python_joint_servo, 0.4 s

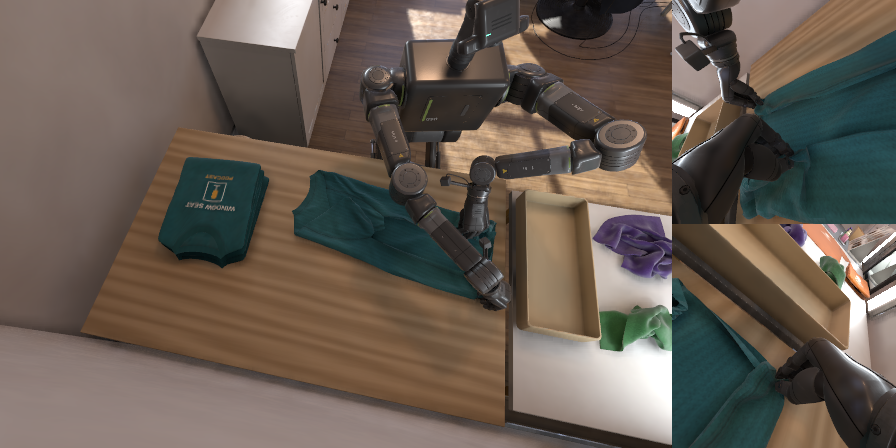R joints 91 -8 -88 29 105 -65 -47, 620 91 20, -2 -14 -99, 19 97 -14, 0, tips 14 40 124, 22 51 126, 3 49 127, -13 47 121, -27 49 109. L joints 116 23 -118 127 55 -74 113, 421 49 42, -2 0 -100, -100 1 2, 0, tips 14 -39 125, 22 -50 126, 4 -49 125, -12 -47 122, -27 -49 109. Torso joints 209. Base. Camera 842 -348 1070, -40 0 -92, 2 100 -1
right.servo_j([1.593, -0.147, -1.528, 0.507, 1.829, -1.137, -0.816])
right.gripper.move(0.000)
right.move_thumb(0.014, 0.040, 0.124)
right.move_index(0.022, 0.051, 0.126)
right.move_middle(0.003, 0.049, 0.127)
right.move_ring(-0.013, 0.047, 0.121)
right.move_little(-0.027, 0.049, 0.109)
left.servo_j([2.028, 0.402, -2.062, 2.219, 0.959, -1.287, 1.974])
left.gripper.move(0.000)
left.move_thumb(0.014, -0.039, 0.125)
left.move_index(0.022, -0.050, 0.126)
left.move_middle(0.004, -0.049, 0.125)
left.move_ring(-0.012, -0.047, 0.122)
left.move_little(-0.027, -0.049, 0.109)
torso.move(0.209)
base.move(0.000, 0.000, 0.000)

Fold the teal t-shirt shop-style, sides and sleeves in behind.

right.servo_j([1.591, -0.148, -1.527, 0.503, 1.829, -1.136, -0.819])
right.move_thumb(0.020, 0.077, 0.105)
right.move_index(0.019, 0.030, 0.116)
right.move_middle(0.005, 0.036, 0.120)
right.move_ring(-0.013, 0.047, 0.122)
left.servo_j([2.018, 0.385, -2.085, 2.209, 0.917, -1.277, 1.995])
left.move_thumb(0.020, -0.078, 0.104)
left.move_index(0.018, -0.027, 0.114)
left.move_middle(0.005, -0.039, 0.120)
